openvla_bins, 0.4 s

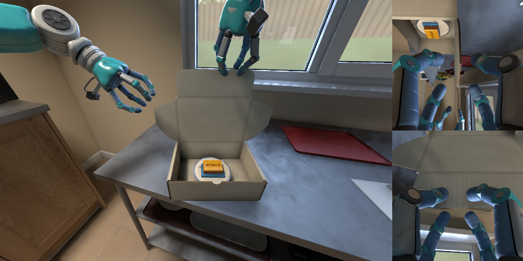R 87 -155 323, 0 63 78, -71 -55 45, 33, tips 0 -24 122, 23 0 122, 0 23 122, -23 0 122. L -145 -85 369, 70 59 40, -53 6 84, 48, tips 0 30 123, 31 0 123, 0 -31 123, -31 0 123. Base. Head 0 31. Camera 344, 0 -86 -52

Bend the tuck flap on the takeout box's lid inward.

128 134 136 128 128 128 49 128 130 129 127 128 129 128 127 129 129 128 129 128 127 129 128 130 128 96 128 128 128 128 128 128 128 128 128 128 128 128 128 128 128 128 128
